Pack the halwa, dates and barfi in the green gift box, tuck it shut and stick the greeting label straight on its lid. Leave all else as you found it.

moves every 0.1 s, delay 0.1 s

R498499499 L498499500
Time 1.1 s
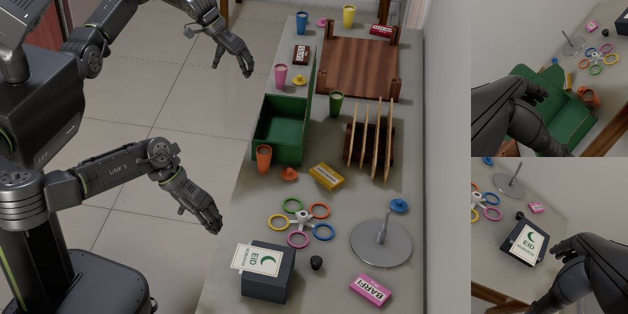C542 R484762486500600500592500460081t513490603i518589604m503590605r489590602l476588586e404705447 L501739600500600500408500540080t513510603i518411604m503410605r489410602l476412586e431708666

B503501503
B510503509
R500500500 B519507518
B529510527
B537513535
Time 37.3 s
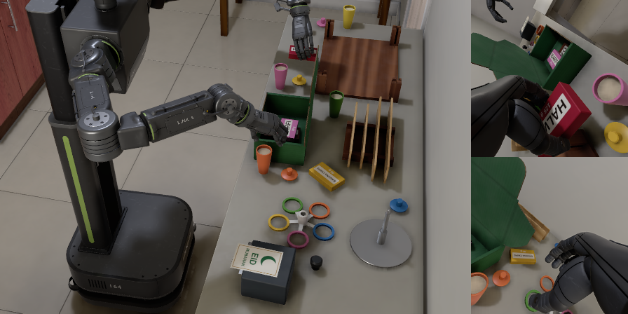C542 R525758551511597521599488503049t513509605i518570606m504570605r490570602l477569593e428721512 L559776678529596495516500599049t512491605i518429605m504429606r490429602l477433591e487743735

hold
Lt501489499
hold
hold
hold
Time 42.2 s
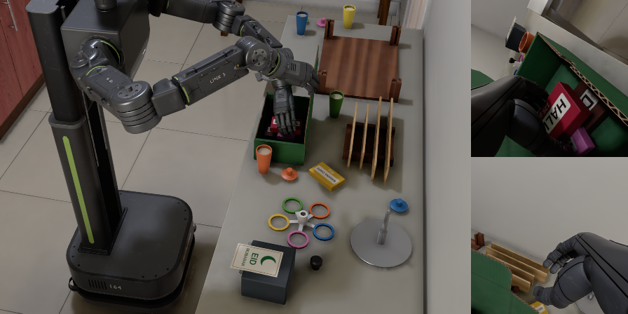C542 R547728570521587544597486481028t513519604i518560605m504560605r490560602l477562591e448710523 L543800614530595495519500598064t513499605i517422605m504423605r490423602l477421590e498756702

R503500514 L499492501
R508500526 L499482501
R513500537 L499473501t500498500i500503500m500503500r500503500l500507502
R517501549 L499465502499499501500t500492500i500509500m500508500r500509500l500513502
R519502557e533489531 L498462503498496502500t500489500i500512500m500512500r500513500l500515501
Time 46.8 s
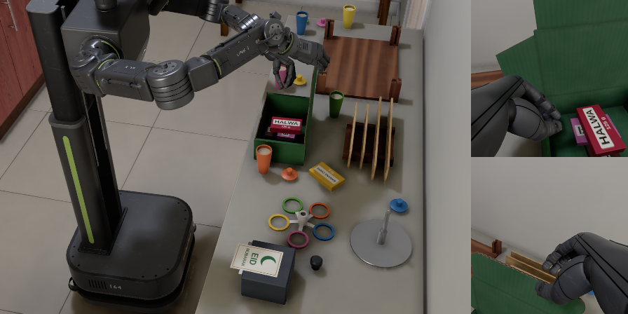C542 R558734601522587543597485481019t513525604i518555605m503558605r490557602l477559591e466707539 L542780637501582443400500498000t513468604i518457605m503454605r490453602l476454592e484763728

R499519499t499497501e502507499 L498516499t500498500m500500499
R499514499 L498512500t501493497i499505498m500501499
Rt500498501 Lt501485494i499509497m500503499
R499503500 L499503500t502484494i499509497m500504499
Lt501495499i499504499m500501500
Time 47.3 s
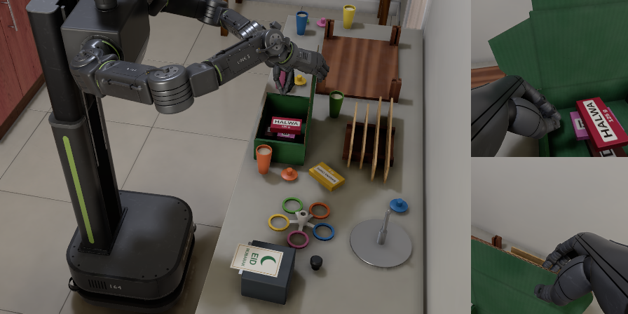C542 R558740601522587544597485481022t512522605i518556605m503557605r490557602l477559591e466709538 L542785637501582442400500499000t512463604i518457606m503457605r490458602l477456592e483765728

Rt500503500i500498500m500498500r500498500l500497500 Lt501498500i499503499
Rt500506500i500496500m500496500r500495500l500495500 Lt501498499i500502499
Rm500496500
Rt500505500i500496500m500496500r500495500l500495500 Lm500501500
Rt500505500i500496500m500496500r500495500l500496500
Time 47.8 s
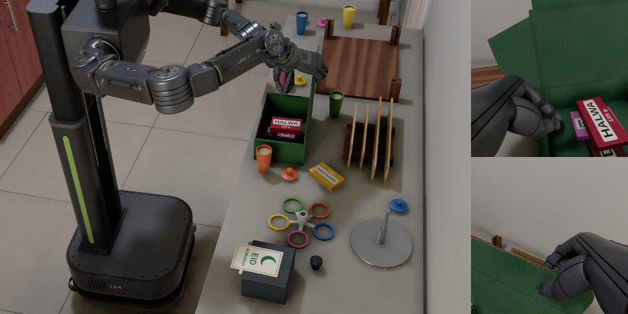C542 R558741601522587544597485481013t513527605i518553605m503553605r490553602l477554591e466709538 L542785636501582443400500499000t511465604i518459605m503458605r490458602l477456592e483766728

Rt500505500i500496500m500496500r500495500l500496500
Rt500505500i500496500m500495500r500495500l500496500
Rt500505500i500496500m500495500r500495500l500496500
Rt500505500i500495500m500495500r500495500l500496500
Rt500501500i499500500m500495500r500496500l500496500
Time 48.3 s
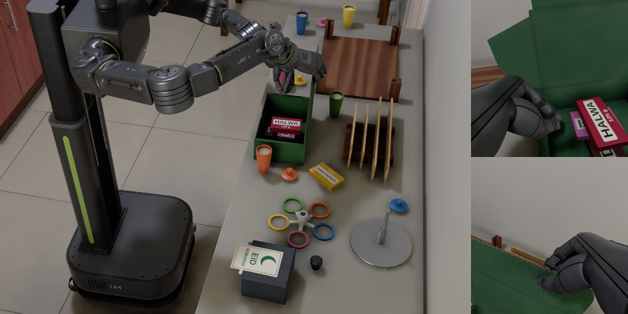C542 R558741601522587544597485481001t513533605i518547605m503547605r490546602l476547591e466709538 L542785636501582442400500499000t511466604i518459605m503458605r490458602l477456592e483766728

Rt500507497i500498499m500499499r500499499l500496500
Rt502516493i500494497m500498498r500498499
Rt503524489i500490495m500497497r500497499
Rt503524489i499489495m501495497l501498500 Lt501496498i501500500
R498499500r501496498l502498499
R495500500499500497500r501495498 L499501500
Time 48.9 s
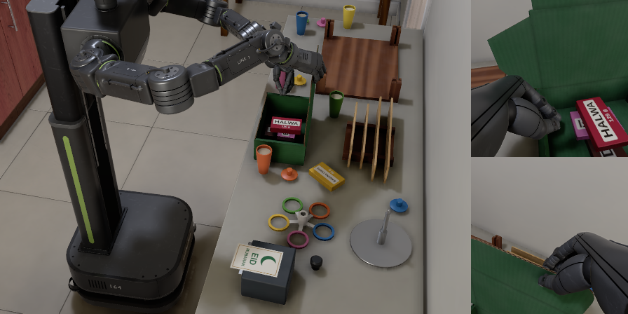C542 R558741601522587544597485481000t513535604i518546605m503545605r489544603l476544592e466709538 L542785636501582443400500499000t511466604i518459605m503458605r490458602l477456592e483766728

R492500501499500493500i499489496m500495498r501496498l501498499 L499503500
R486501502497500487500t502522490l500499500 L499504500i499500500
R480502504496500482500 L499504500
R477503505496500479500
R476504505496500477500
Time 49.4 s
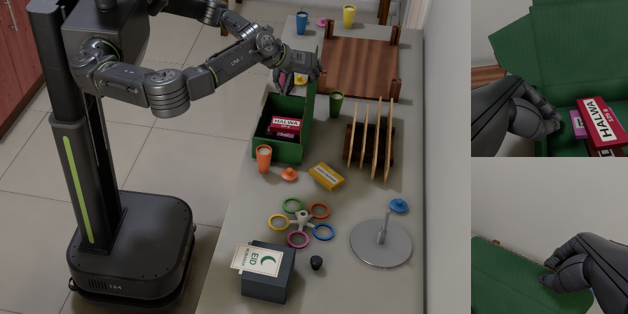C542 R555741601532585541595474482000t513536604i518547605m504545605r490544602l476544592e464710535 L542787636501582442400500499000t512465603i518459605m503458605r490458602l477456592e483766728

R479505505496500476500t501521490i499487494l501498499 L499501500
R482506504496500475500e492528486
R484506504496500475500
R485507503495500475500
R485509503495500475500
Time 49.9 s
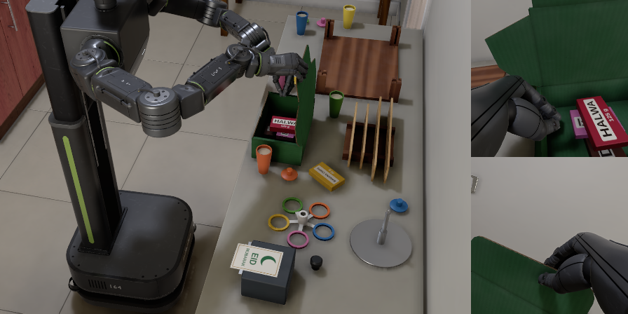C542 R548742603558573536581444484000t514537604i518548606m504546605r490543602l477543591e460720529 L542787636501582442400500499000t512465603i518458605m503458605r490458602l477456592e483766727

R486511503495500475500i499484493r500498499
R488515502496500475500t499519491l500499500
R489519502496500475500e498536500
R491524502496500477500i496485494e499536503
R493529502496500478500
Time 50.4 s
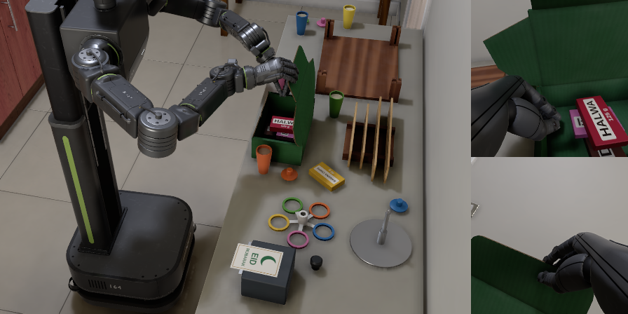C542 R543745603580551532557419489000t516538604i521550606m504546605r489543602l477543592e458734527 L541787636501582443400501499000t512465603i518458605m503458605r490458602l477456592e483766727

R497533501496500481500t496516493i496481492m500493497r501496498l502497499
R500535500497500484500t499517491i499485494m500493496r501496498l501497499
R503535500498500489500
R504531500499500492500t501521489i499490496m501494497r501495498
R504526500i499492497
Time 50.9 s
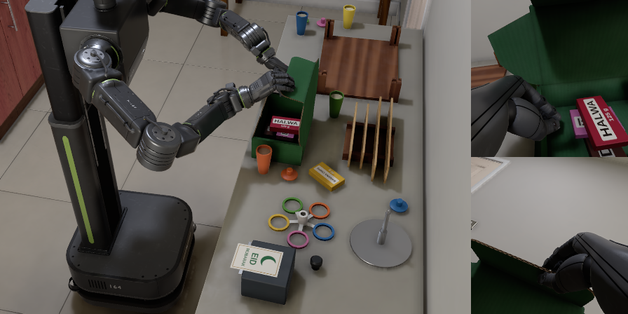C542 R542754604590531530534406494000t515536604i518546605m503548605r489548603l476547593e458746528 L542787636501582443400500499000t512465603i518458605m503458605r490459601l477456592e483766727

R505521499i499494498
R505517499
Rt502523489i499489495m500490496r501492497
hold
hold
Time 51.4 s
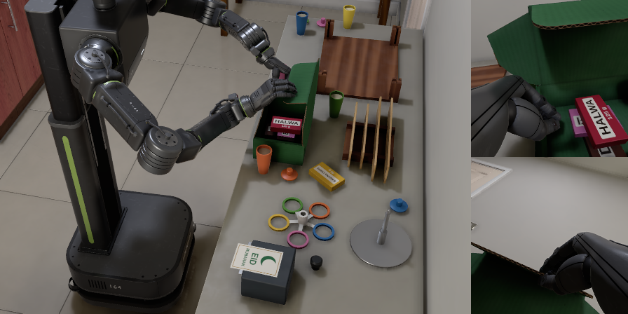C542 R543759604592525530527404496002t513535604i518547605m504552607r489553604l476551594e458750530 L541787636501582442400501499000t512465603i518458605m503458605r490458602l477456592e483766727

Rr500492497
hold
Rt502518493i499492497m500491497r500494498l500495499
R501506500t501506498i499497499m500497499r500498500l501498500e501498500
R501504500503500506500t500499500i500501500m500501500r501500500l500501500e501495499
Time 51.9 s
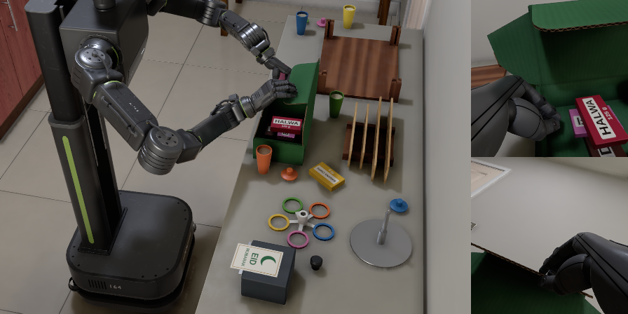C542 R543760604592525530527404496003t512534605i519546605m504552607r489554604l476552594e458751531 L541787636501582442400500499000t512465603i518458605m503458605r490459602l477456592e483766727

R500499500503500507500i500501500r501500500l500501500
R500494500502500508500t501499500i500501500m500501500r500501500l500502500
R499488501502500509500t501499499i500502499m500501499r500501499l500502500
R497484501502500511500t501493499i500505499m500505499r500504499l501505499
R497480501503500512500t500487500i500512500m500510499r500506498l500510498
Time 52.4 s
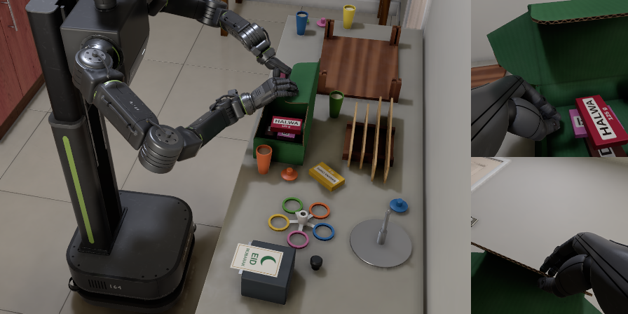C542 R543758604590532530536407493009t513532604i519550605m504555606r490557604l476555594e458748530 L542787636501582443400500499000t512465603i518458605m503458605r490459601l477456592e483766727

R496477501503500513500t500488500i499514500m500509499r500507498l501509497
R494474501503500515500i499511499m500503499r500503499l500505498 L499497501
R492473502503499516500i499506499m500498500r500499500l500501499e499469494 L499492501
R489472503504499518500i500498500m500497500l500499500 L499486500
R487473503504500518500i500495501 L499481500500500500500
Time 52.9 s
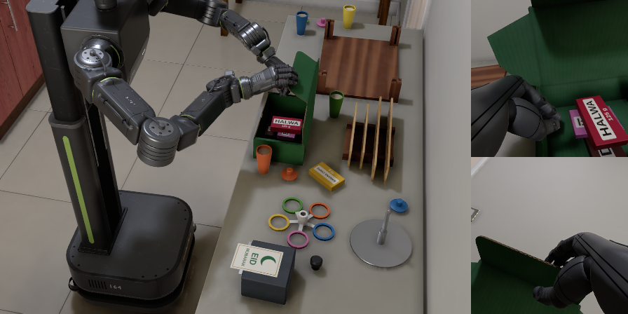C542 R541749604582548532553416490033t513519604i518566604m504562605r490562602l477564591e457740527 L542786637501582443400500499000t512465603i518458605m503458605r490458602l477456592e483766728

R487478502503500516500 L499482500
R490484501502500513500t500498500i500498500r500501500 L499485500
R493489497502500509500 L500488503t500502501i500496501m500495501r499495501l499495500
R496491491504500508500m500501500 L502490507499500500500t500512501i501486501m500490500r499487501l499489500
R498490480506500509500 L506488515498500500500t500518500i501482500m500482500r500483500l500482500
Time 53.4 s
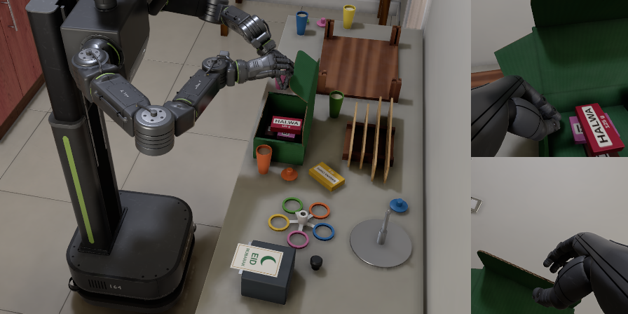C542 R537742604571561534568428486032t512517604i518561605m504561605r490562602l477563591e456729525 L542780637501582443400500499000t511467604i518457606m503456605r489455603l476454592e484763727

R499488469508501512500 L510484522497501500500i500482500r501489499
R500488459510501515500e469481482 L514480530496501500500t501509500i499490499m500490500r500492499
R501489452513501518500 L517477535495501500500l501496499e493482522
R505494449514501519500 L520474538495501500500t501501500i499500499r500497500
R508501448515502520500 L522473538495501500500
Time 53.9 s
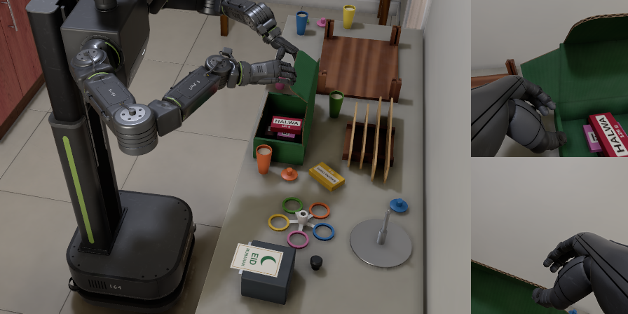C542 R538739590559569542580445478032t512517604i518561605m504562605r490563602l477563591e447723519 L547773647500579439400500500033t512484604i518438605m503438605r489439602l477437592e482759734

R512510449515502520500 L524473535495501500500t500499500
R516518450515502520500 L528473531495501500500
R519523452515502520500 L532473523494501500500
R520525454515502520500 L534474515494501499500
R520525459514502518500 L533476506495500499500
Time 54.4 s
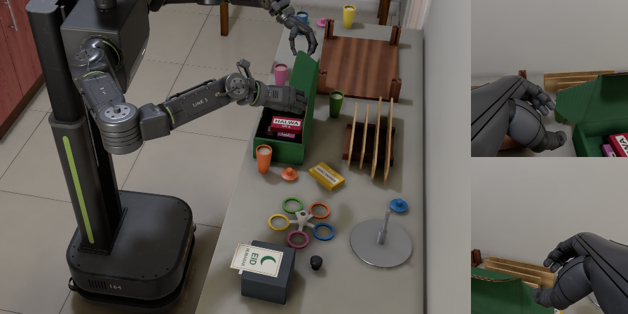C542 R543745571539573555591475468032t512517604i518561605m504562605r490563602l477563591e439720516 L558762659498574433400499502032t513483604i517438605m503438605r490438602l477436591e481753738

R518524466513501516500 L530479500496500499500
R514520475510501512500 L523483496497500500500
R510515484507501509500 L516488495
R505509492 L509492496
R502504497
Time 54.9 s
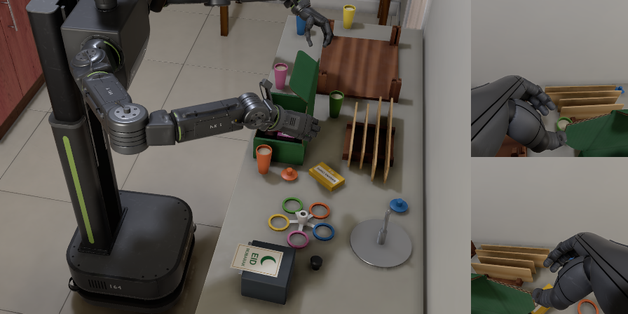C542 R550754559526571566593498464032t512517604i518561605m504562605r490563602l477563591e443721517 L569755659498571430400500502032t513483604i517438605m503438605r490438602l477436591e487751732

L500498500
hold
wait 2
R499501503t500501500m500499500r500498500l500499500 L499501498t500499500r500502500l500502500
R499503506t501506499i500498500m500498499 L499503495t500494499i500503500m500501500
R499507511500501500500t500501500i500501500m500499500r500498500 L499507490499501500500t500499500i501500500m500500501
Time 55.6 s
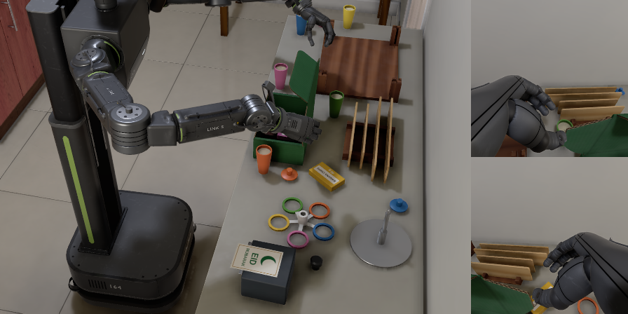C542 R550755559526571566593500464032t513517604i518561605m504562605r490562602l477563591e444722518 L569755658498571430400500502031t513482604i517439605m503438605r490439602l477437591e488750731

R500511515t500505500i500498500m500498500 L499511486t500496500i500502500m500501500
R501514519500502500500t500499500i500499500e511497506 L498515482499502500500t500501501m500502500l500501500
R502516521t500502500m500499500 L498516480t500498500i500502500
R501516522500502500500t500498500 L498517479500502499500t500502500i500500501
R501515520 L498515481i500499500
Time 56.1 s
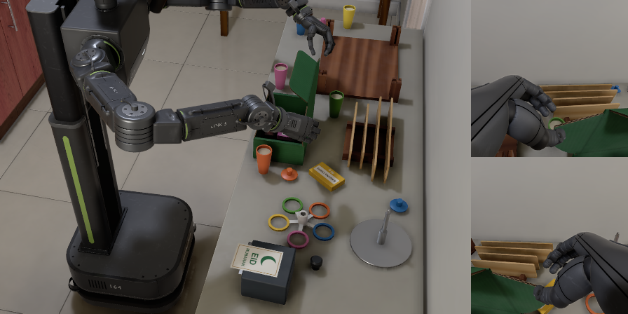C542 R551760566527571566593500462026t513521604i518560605m504560605r490560602l477562591e446721519 L569760652497570429400500504026t513479604i518441605m503440605r490440602l477438591e489753728

R500512517 L498512484
R500509512500501500500 L498508489500501500500
R499505508 L498505493
R499502504
L499500499
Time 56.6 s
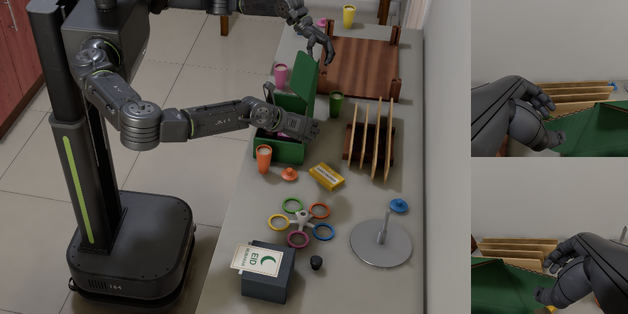C542 R552764571528571565592500461028t513519604i518560605m504560605r490560602l477562591e449722521 L569764646496571429400500505028t513481604i518440605m503440605r490440602l477438591e490755724

Rt500501500i500499500m500497500r500497500l499497500 Lt500498500i500502500m500503500r500502500l500503500
Rt500504500i500496500m500495500r500494500l499494500 Lt500496500i500504500m500505500r500504500l500505500
Lt500496500i500504500m500505500r500504500l500505500
Ri500496500m500495500r500494500l500495500 Lt500496500i500504500m500505500r500504500l500505500
Rt500503500i500496500m500495500r500494500l500495500 Lt500496500i500504500m500505500r500504500l500505500
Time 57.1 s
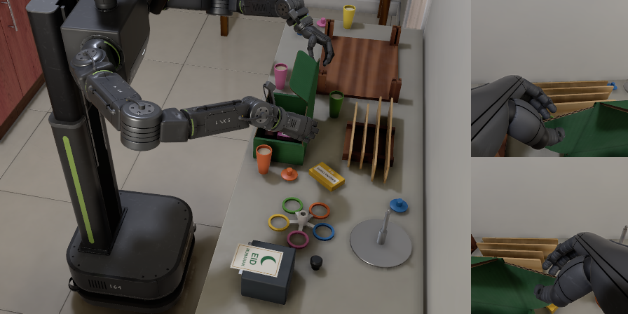C542 R552764571528571565592500461021t513522604i518556605m504555605r490555602l476557591e450722521 L569764646496571429400500506020t513477604i518444605m503445605r490444602l477443591e490755724

Rm500495500r500494500l500495500 Li500504500m500505500r500504500l500505500
Rt500503500i500496500m500495500r500494500l500495500 Lt500497500i500505500m500505500r500504500l500504500
Rt500503500i500496500m500495500r500494500l500496500 Lt500496500i500505500m500505500r500504500l500504500
Rt500503500i500496500m500495500r500494500l500495500 Lt500496500i500505500m500505500r500504500l500505500
Rt500504500i500496500m500495500l500496500 Lt500496500i500505500m500505500r500505500
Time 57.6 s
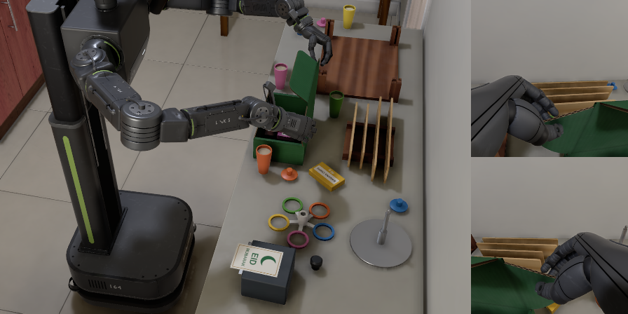C542 R552764571528571565592500461010t513526604i518550605m504547605r489546603l477550591e450722521 L569764646496571429400500506008t513472604i518451605m503453605r490450602l477450591e490755724

Rt500504500i500496500m500495500l500495500 Lt500496500i500505500m500505500r500505500l500505500
Rt500499500i500496500r500499499 Lt499500500i500505500r500505500
Ri500495500 Lt500496499i500501499m500501499r500507500l500505500
Ri500495500 Lt501491497i500502498m500502498r500501500
Rt500506499i500499499m500498499l500496500 Lt502486495i500503498r500502499
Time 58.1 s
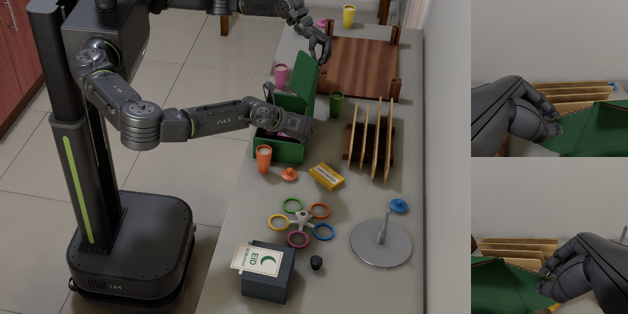C542 R552764571528571565592500461004t513526604i518544605m504542606r489543602l477544591e450722521 L569764646496571429400500506002t513471605i518457605m503457606r489456603l476457592e490755724

Rt501511497i500498498m500497498r500499499 Lt501488496m500503499r501504498
Rt501514496i499498498r500498499 Li500503499m501505498r501504498l500501500
Rt501511497m500496498 Li499504499
Rm500495497r501497499 L498500501
R496499501500502500500i500497499 L496500501500498500500m500504498r500502499
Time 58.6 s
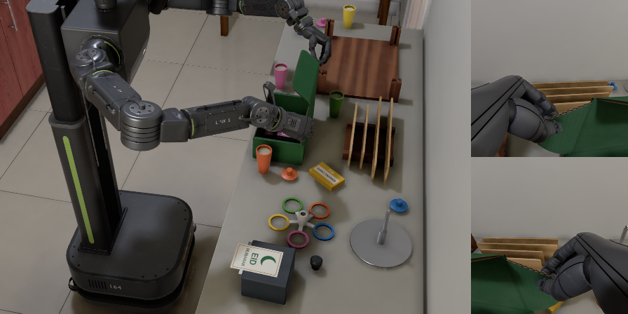C542 R552764571528571565592500461000t513530604i517542604m503542606r489544602l477540591e450722521 L569764646496571429400500506000t513469604i517458604m504457605r490457602l476459592e490755724

R493500503500504500500m501494497 L493500501500495500500i500504498
R488500505500509500500 L488500501500491500500
R484500508500513500500 L483500500500487500500e493502511
R481500512500516500500 L478500498500484500500
R481500515500518500500e499504499 L476500496500482500500
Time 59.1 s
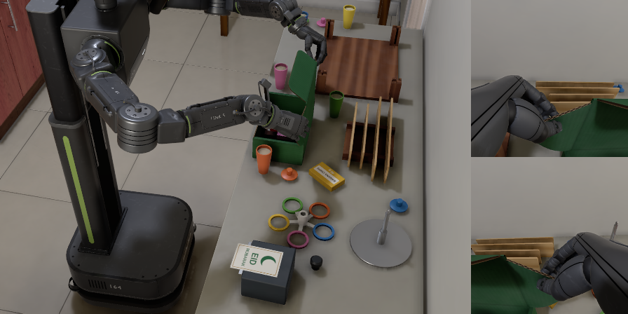C542 R548764572534571562588500452000t513530604i517542604m504542605r490543602l477540591e448722520 L566764647504571429400500495000t513469604i517458604m503457605r489456602l476460592e488756727

R483499517500518499500 L476500492499482500500
R485499519500517499500 L478499491499483500500
R489499517501514499500 L482499490499486500500
R492498514501510499500t501507498m500496499r500501500 L487499492499490500500t501493498i500505498m500503498
R495498509500506500500t500502499i500498499m500499499r500501500 L492499494t500498499i500502499m500501499r500499500
